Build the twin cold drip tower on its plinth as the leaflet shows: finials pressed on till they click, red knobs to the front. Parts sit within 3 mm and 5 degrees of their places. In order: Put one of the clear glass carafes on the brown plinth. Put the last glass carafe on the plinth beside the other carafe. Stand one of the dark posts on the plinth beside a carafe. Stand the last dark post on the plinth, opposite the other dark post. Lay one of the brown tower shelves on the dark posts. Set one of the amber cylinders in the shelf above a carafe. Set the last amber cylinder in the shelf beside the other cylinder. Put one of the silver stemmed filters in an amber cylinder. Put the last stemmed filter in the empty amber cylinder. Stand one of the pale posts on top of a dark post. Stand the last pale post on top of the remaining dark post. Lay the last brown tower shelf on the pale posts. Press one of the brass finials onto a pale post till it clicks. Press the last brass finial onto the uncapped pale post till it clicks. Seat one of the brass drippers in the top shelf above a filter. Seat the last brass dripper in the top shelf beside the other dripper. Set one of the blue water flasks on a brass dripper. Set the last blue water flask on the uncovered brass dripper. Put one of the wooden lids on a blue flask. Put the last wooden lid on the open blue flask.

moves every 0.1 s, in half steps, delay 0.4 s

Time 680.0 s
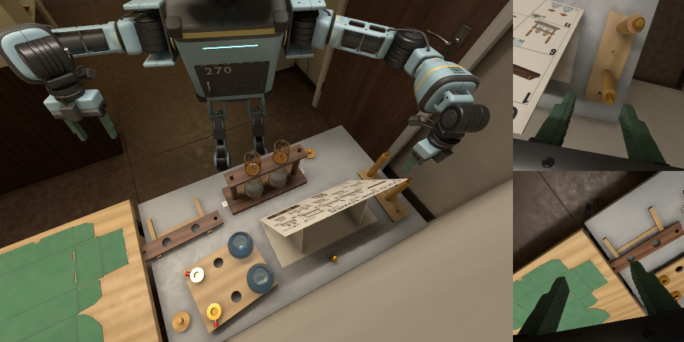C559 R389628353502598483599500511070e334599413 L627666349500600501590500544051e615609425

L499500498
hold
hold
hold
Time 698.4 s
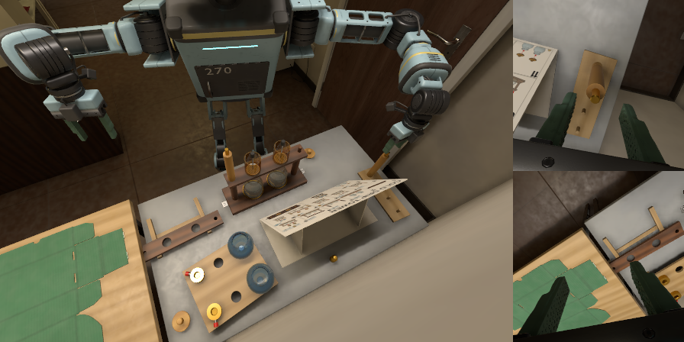C559 R389628353502598483599500511070e334600413 L620673376500600500590500544050e621608453

L499568498
L500558500
L500544500
L502522499500498500500
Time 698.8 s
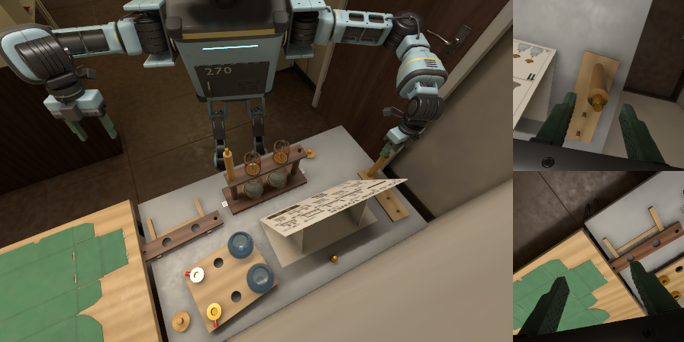C559 R389629353502598483599500511070e334600413 L620682375500600500590500544050e621609450

L500508500
L500500500500500500500
L500500500500502500460
L500500500500500500460
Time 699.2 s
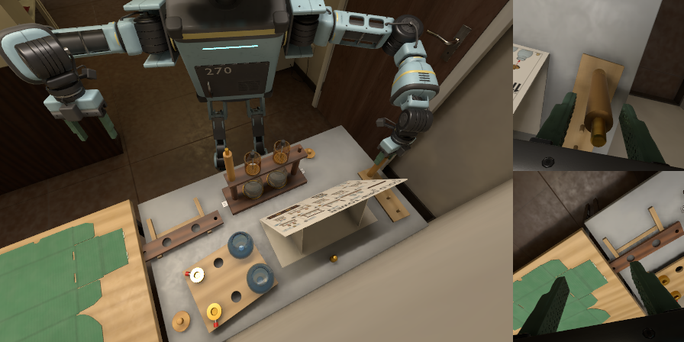C559 R389628353502598483599500511070e334600413 L620691375500600500590500545050e620611448

L500500500500500500460
hold
hold
hold
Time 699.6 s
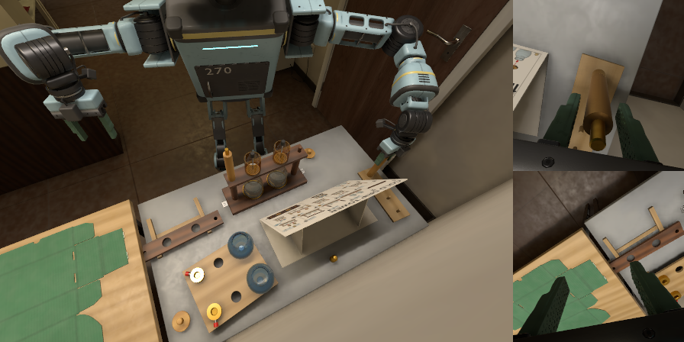C559 R389628353502598483599500511070e334600413 L620692375500600500590500544027e620611448

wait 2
L498476501
L496454499
L485442500
L469442501
L446438502
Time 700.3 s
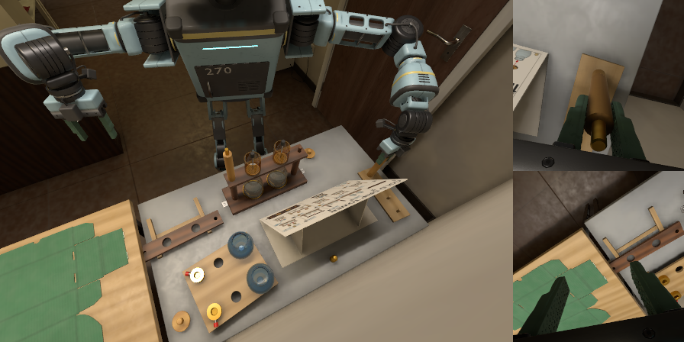C559 R389629353502598483599500511070e334600413 L620691375500600500590500544025e620610449

L425438503
L415438504
L413438503e501488485
L413436503e500484479
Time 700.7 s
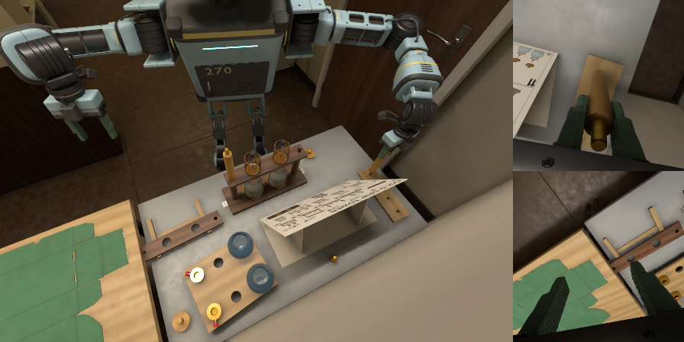C559 R389628353502598483599500511070e334600413 L615679375500600500590500544025e621608451

L413436503
L413438505
L413438503
L411438503
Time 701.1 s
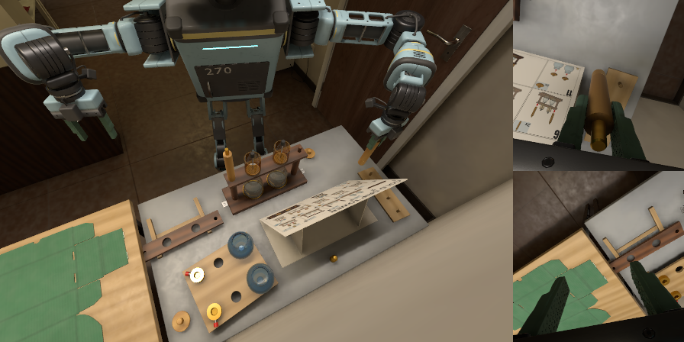C559 R389629353502598483599500511070e334600413 L597665376500600499590500545025e621606449

L411442503
L409450504e482472438
L403458504e476464432
L398468503500500500500
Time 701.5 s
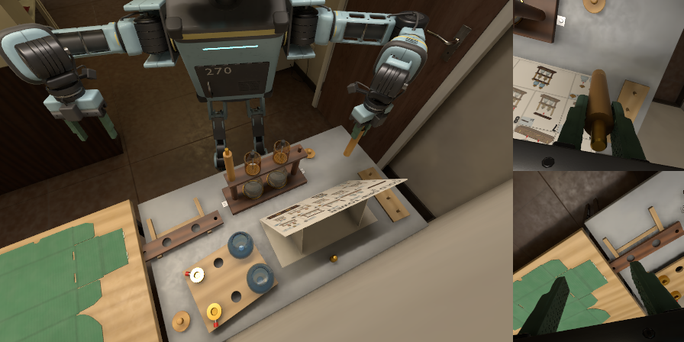C559 R389628353502598483599500511070e334600413 L578652377500600500589500545025e619603440

L400476502
L416488501
L435494502
L465498503
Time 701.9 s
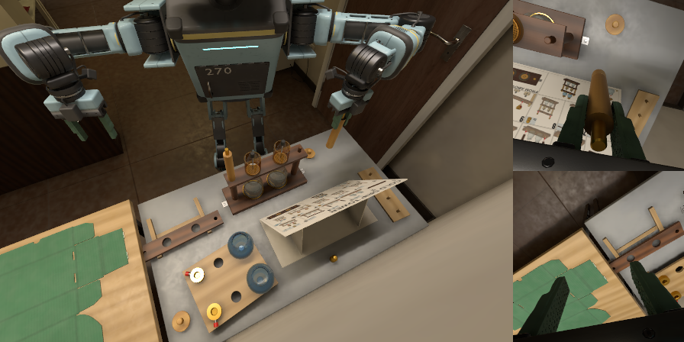C559 R389628353502598482599500511070e334599413 L558641378500600500589500545025e614596426

hold
hold
hold
L486506490
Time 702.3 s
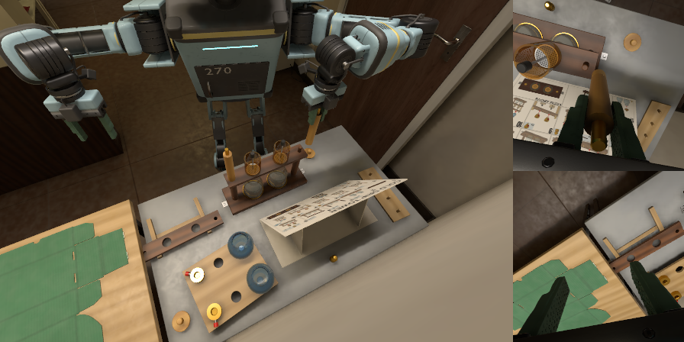C559 R389629352502598483599500511070e334600413 L542639378500600500589500545025e609593415

L474514483
L477518486499500498500
L490520495
L498520501
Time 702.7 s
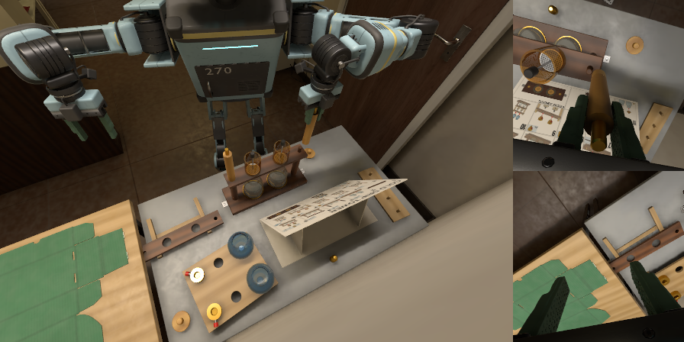C559 R389628353502598483599500511070e334600413 L541639378500600500589500545025e608593414

L501518502
L500510500
hold
hold
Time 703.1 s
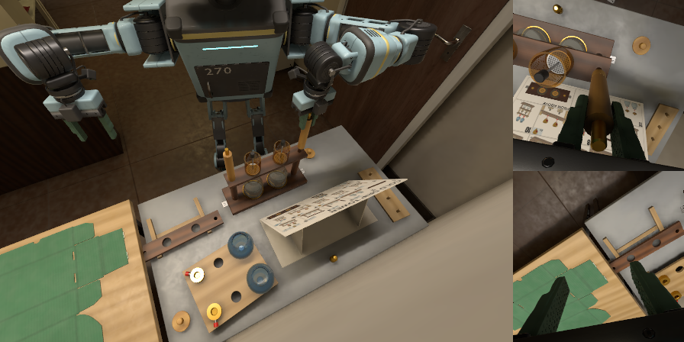C559 R389629352502598483599500511070e334600413 L537643376501600499589500545025e606594410

hold
L500512500
L499524498
L501524497
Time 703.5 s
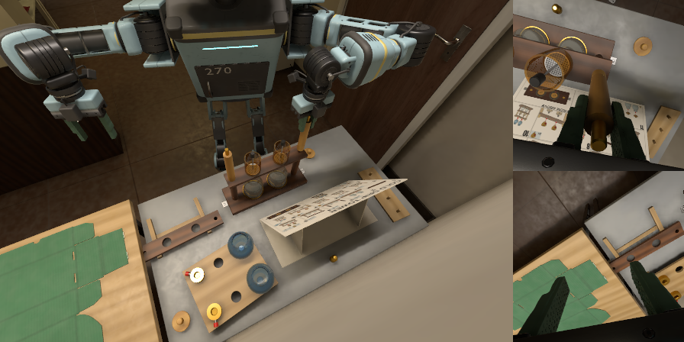C559 R389629353502598483599500511070e334600413 L537645376501600499589500545025e606595410

L502518499
hold
hold
hold
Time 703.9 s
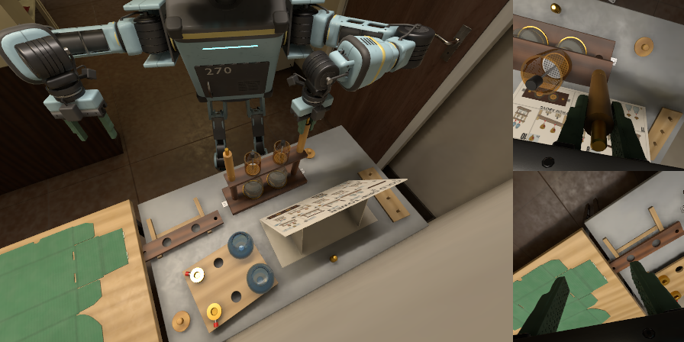C559 R389629353502598483599500511070e334600413 L537649376501600500590500545025e606597410

L500502500500500500517
hold
hold
hold
L500498500
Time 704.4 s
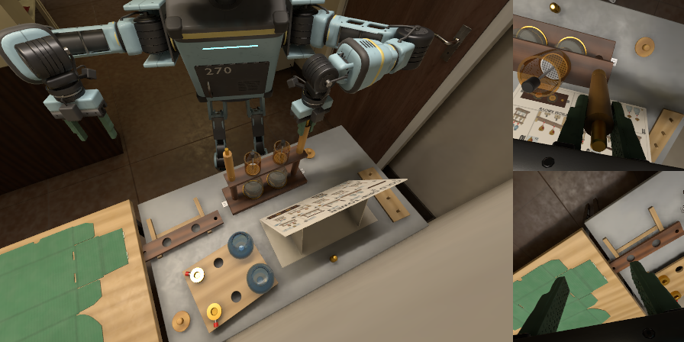C559 R389629353502598483599500511070e334600413 L537649376500600500589500545025e606597410

hold
hold
hold
R512524486502510499506 L500474500e499480503
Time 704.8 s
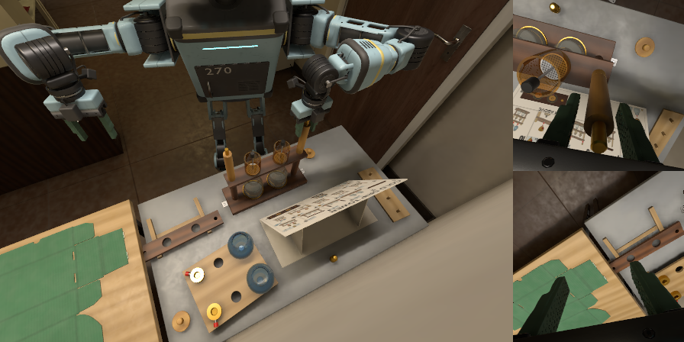C559 R389629353502598483599500511070e334600413 L537650376500600500589500545042e606597410

R526548471504522499500 L500448500
R537566459504532499500 L500432500
R542576453505536496500 L502430499
R545580450505536496500 L508438498499504504500
R545578450503538497500 L511454496500506513500
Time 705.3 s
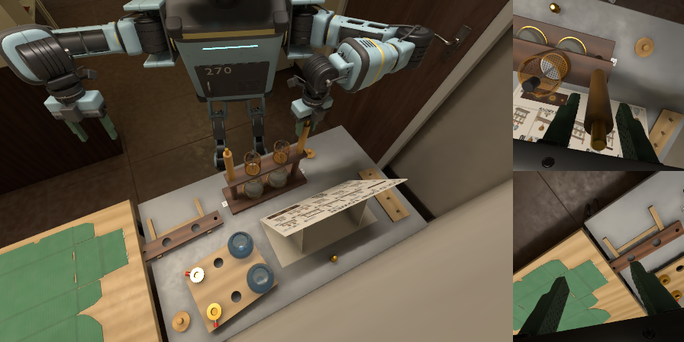C559 R391632351502599483600499505076e336600410 L537646376500600499589500545042e606594411

R546578452503538497500e541514439 L515470495500508521500
R545578450505538496500 L519478494498510528500
R545578450506538498500 L521482493500512532500
R545580450504538499500 L521482493500512532500
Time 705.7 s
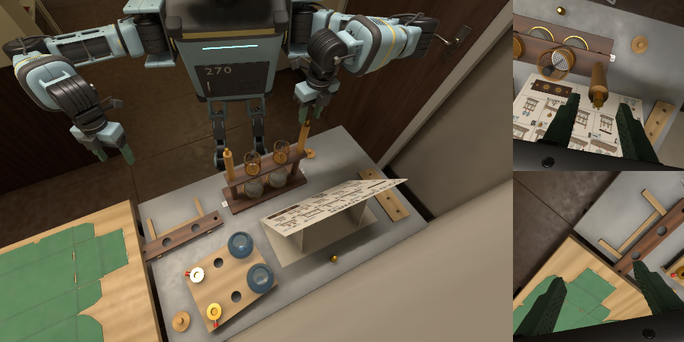C559 R399648341500599487598498479076e343603397 L538632375498600499590502543042e607590413

R545580450503536497500 L523484493500514532500
R545578450503536497500 L523484493498514532500
R545578450503538497500 L523484495498512532500
R545580450505538496500 L525482494500512534500
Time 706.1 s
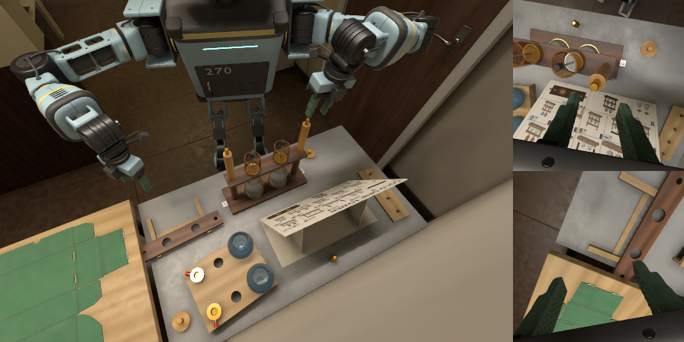C559 R409665330498600492588498452076e353608384 L542627374477597500591521536042e613595422

R545580450505538496500e571536459 L525482492500512534500
R544578453503536497500 L525482492498512532500
R537566459504532499500 L525482494498512532500e507508523
R530550468502526499500 L524480497500514532500e505504517
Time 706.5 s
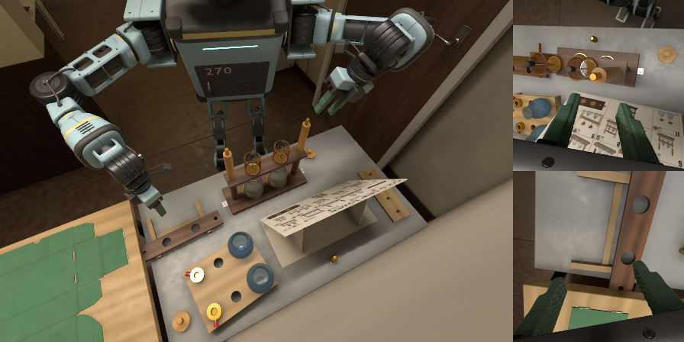C559 R419682320498600496571498430076e366616374 L547624373455589502586543527042e617599431

R517528480499514498500 L526480496500514532500
L523482495498512528500
R499498498 L513488496499506517500
hold
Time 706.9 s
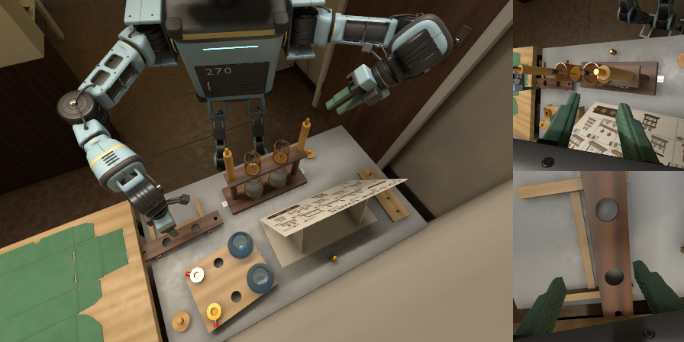C559 R428698310499600500551501414076e381623367 L553620371435576506575563520042e618601435

hold
L500502500500500500500
hold
hold
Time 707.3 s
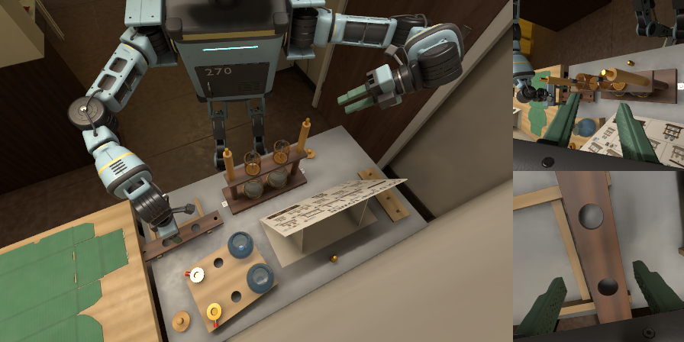C559 R429700309500600500548500412076e382624367 L557616370424564511565575514042e618603436

R501524497
R503548497
R504564499 L500500500
R501564497
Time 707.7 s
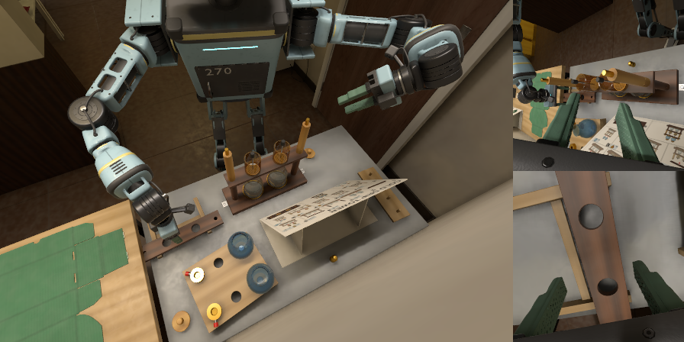C559 R429700309500600500548500412076e382624367 L557617370424564511565575514042e618603436

R501556497
R500542500
R500522500
hold
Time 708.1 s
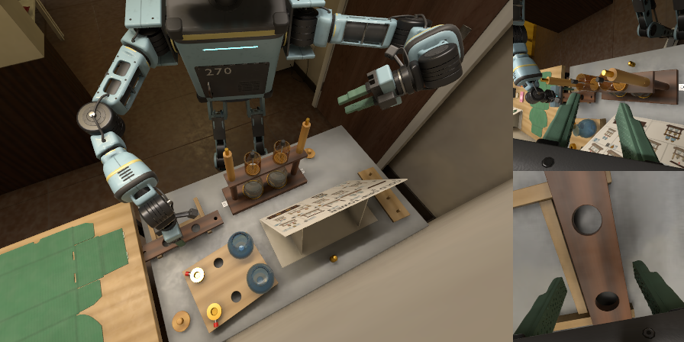C559 R430712308500600500548500412076e386630367 L557617370424564511565575514042e618603436

R500500500
R500500500501500502460
R500500500501500502460
R500500500500500500460
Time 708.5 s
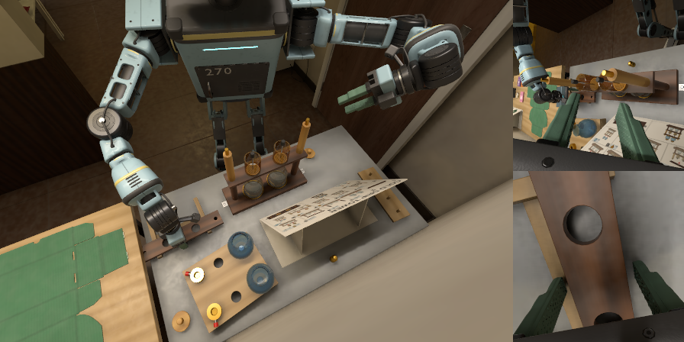C559 R430717308500600500548500412076e389633367 L557617370424564511565575514042e618603436

R500500500500500500460
R500500500500500500490
R500500500500500500490
R500500500500500500490
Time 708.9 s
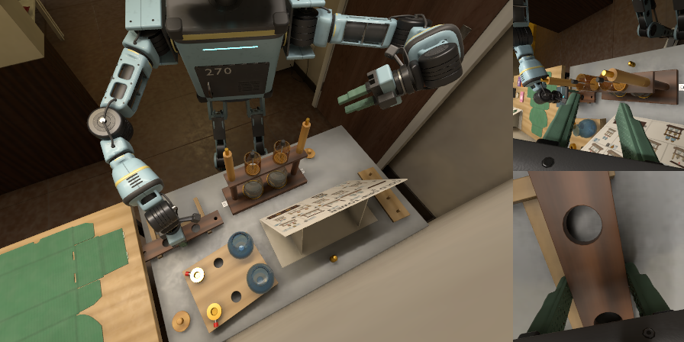C559 R430717308500600500548500412058e389633367 L557617370424564511565575514042e618603436

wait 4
R518498509
R535496518
R542490520
R538480519
R531460511
R525436500
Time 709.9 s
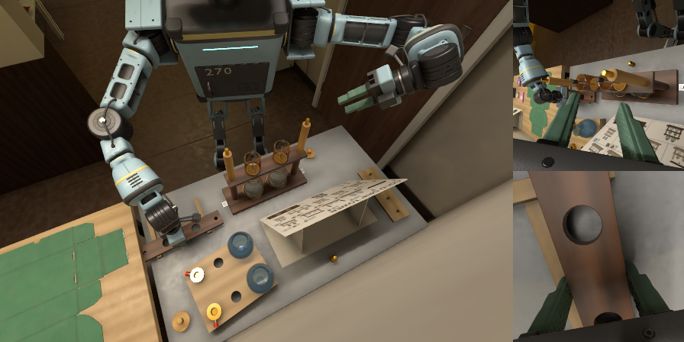C559 R432717309499600500548500412057e389633367 L556617370424564511565575514042e618603436

R533416492499502498500
R541404491
R546400494502502499500
R547400496502504499500
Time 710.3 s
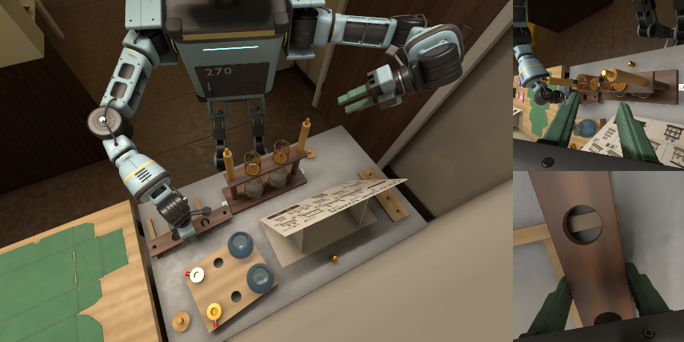C559 R440711312499600500548500412057e389630366 L557617370424564511565575514042e618603436

R547400497
R546400500500502500500e528446489
R545398503500502500500
R542400508500502500500
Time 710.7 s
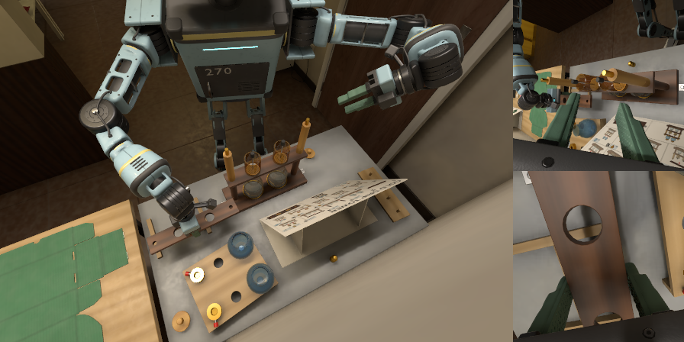C559 R448691311500600500547500412057e393620363 L557617370424564511565575514042e618603436

R542402514
R542400520500502500500
R539402530
R536402539500502500500
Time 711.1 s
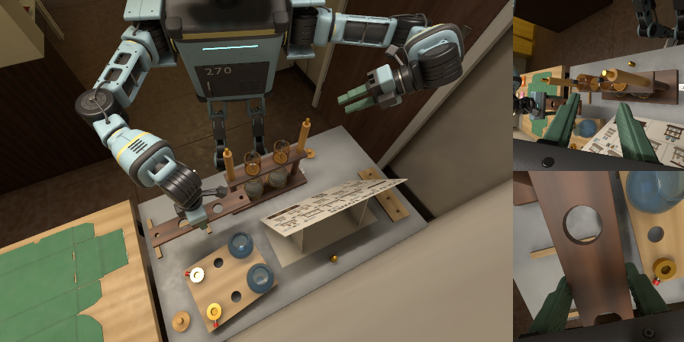C559 R458669311500600500545500411057e399609361 L557617370424564511565575514042e618602436

R533408550
R532414561
R526428574
R522440588
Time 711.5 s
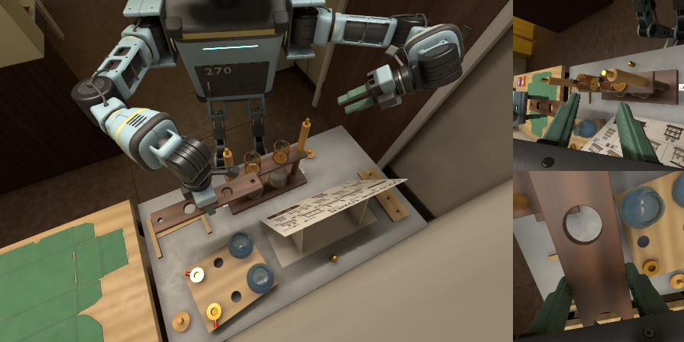C559 R466648316500600500544500410057e403599360 L557617370424564511565575515042e618602436

R514462596e480472509
R508480604502500499500
R503498608
R498508606
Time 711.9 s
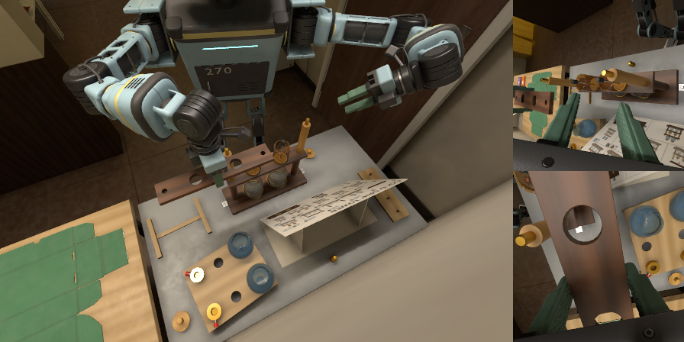C559 R473631331500600499544500410057e402590362 L557617370424564511565575514042e618602436

R496514587
R495516564502502499500
R497512537
hold
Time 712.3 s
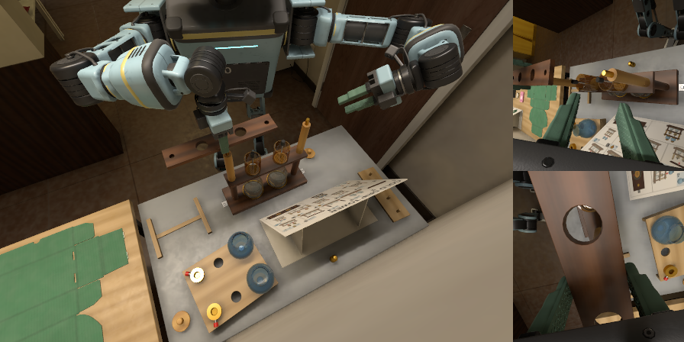C559 R474627353500600500544500410057e398588363 L557617370424564511565575514042e618602436

hold
hold
R524500497
R549502495
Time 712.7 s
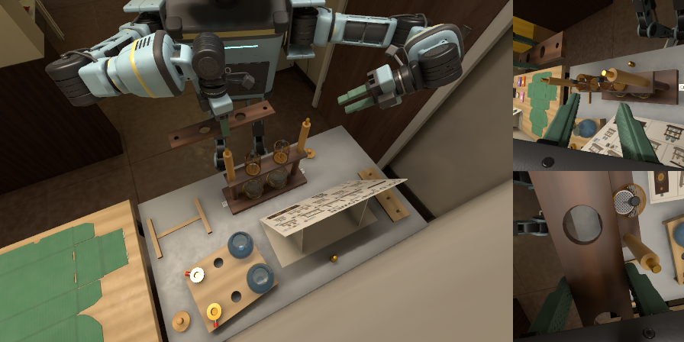C559 R473630365500600500543500410057e396588363 L557617370424564511565575514042e618602436

R567502493498498501500
R573502492
R575502493
R577502492
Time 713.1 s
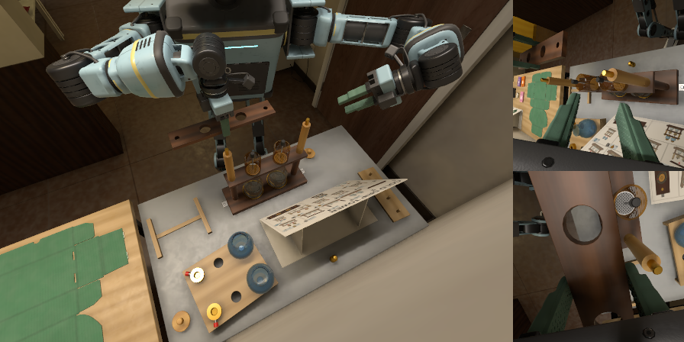C559 R476630365500600501543500410057e401588362 L556617370424564511565575514042e618602436

R575502493498500501500
R571502492
R557506494
R537508497
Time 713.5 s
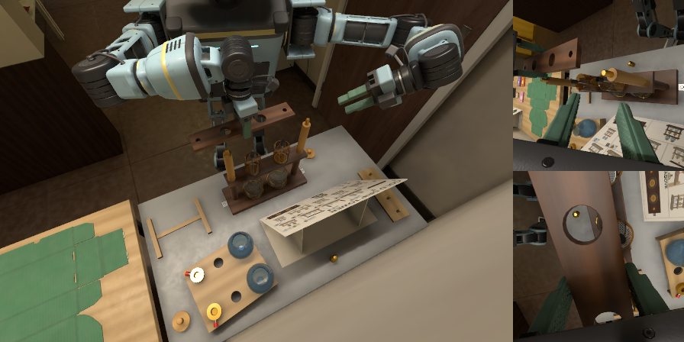C559 R492631363500600500543500410057e417588362 L557617370424564511565575514042e618602436

R518506498
R506502498500498500500
hold
R498500501500500500500
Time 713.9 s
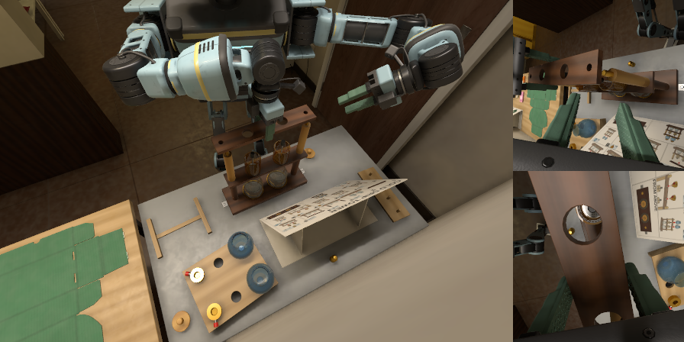C559 R506632362499600499543500410057e430588363 L557617370424564511565575514042e618602436

hold
L496500501
L482494504497496503500
L469490508491492505500
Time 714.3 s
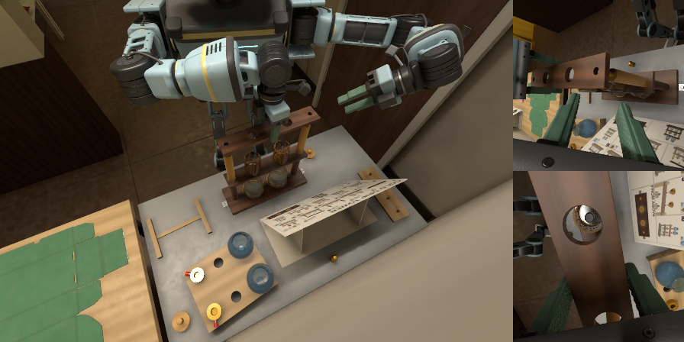C559 R507632362499600499544500410057e430588363 L557617370424564511565575514042e618602436

L477492507493494504500
hold
hold
hold
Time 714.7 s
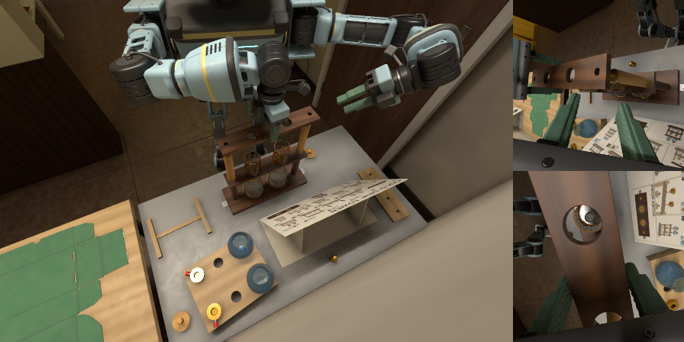C559 R507632361499600499544500410057e430588363 L554616371423563508564576514042e619603438

hold
R500502500
R500508500
R497512499
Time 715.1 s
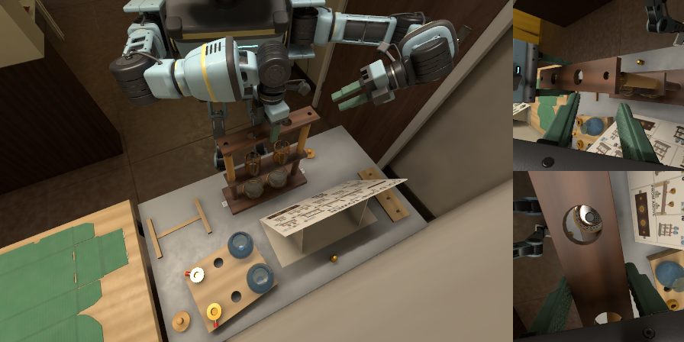C559 R507632362499600499544500410057e430588363 L552615371422562505562577514042e619603439

R497512499e496498499
R498512501
R500512500 L498498501
R500510500
